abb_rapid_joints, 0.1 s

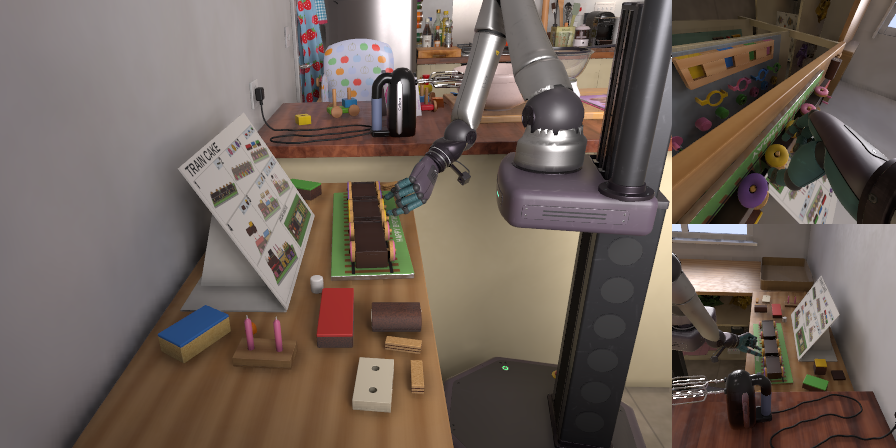R joints 65 45 33 141 94 35 92, 395 3 43, 88 9 -47, -24 94 -26, 31, tips 15 14 125, 15 77 125, 6 44 71, -10 41 63, -21 40 57. Torso joints 644. Base. Camera 203 1124 494, 26 -88 -40, -96 -27 -4
MoveAbsJ [64.6,45.0,32.8,141.3,93.8,35.2,92.0], vmax, fine, tool0;
g_MoveTo 31.3;
Set_thumb [15.3,14.4,124.7];
Set_index [15.0,77.4,125.3];
Set_middle [6.3,43.9,70.6];
Set_ring [-9.9,41.2,62.5];
Set_little [-21.4,39.8,56.7];
Set_torso [644.2];
Set_base [0.0,0.0,0.0];

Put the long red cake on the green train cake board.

MoveAbsJ [65.4,44.1,32.6,142.1,92.8,35.7,92.4], vmax, fine, tool0;
g_MoveTo 30.3;
Set_thumb [15.2,15.4,124.7];
Set_index [15.0,78.0,125.3];
Set_middle [6.3,43.6,72.4];
Set_ring [-10.0,41.3,63.6];
Set_little [-21.3,39.5,58.8];
Set_base [-0.1,0.2,0.0];
